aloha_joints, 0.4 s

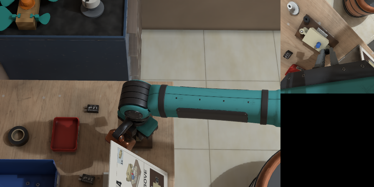R joints 11 8 91 0 80 -61, 730 -133 66, 0 0 -100, -76 65 0, 16. Camera 719 407 1363, 0 -46 -89, -100 3 -2
[0.198, 0.146, 1.595, 0.004, 1.398, -1.069, 0.14]

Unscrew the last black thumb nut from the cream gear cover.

[0.199, 0.146, 1.595, 0.005, 1.399, -1.053, 0.28]
